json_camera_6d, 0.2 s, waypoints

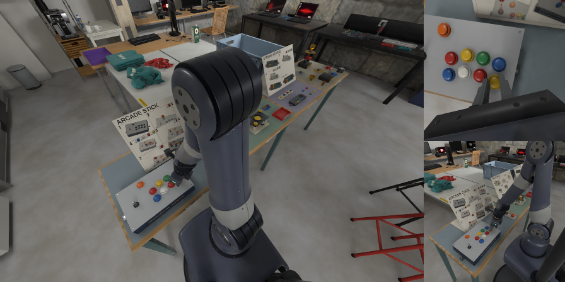R -153 170 685, -30 52 80, 38 -71 60, 23. Camera 711, 0 -64 -77
{"arm": {"position": [-0.153, 0.170, 0.685], "rotation": [-0.876, -0.483, -0.020, 0.376, -0.707, 0.598], "gripper": 0.023}}

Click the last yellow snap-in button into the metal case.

{"arm": {"position": [-0.153, 0.173, 0.689], "rotation": [-0.876, -0.483, -0.021, 0.376, -0.708, 0.598], "gripper": 0.015}}
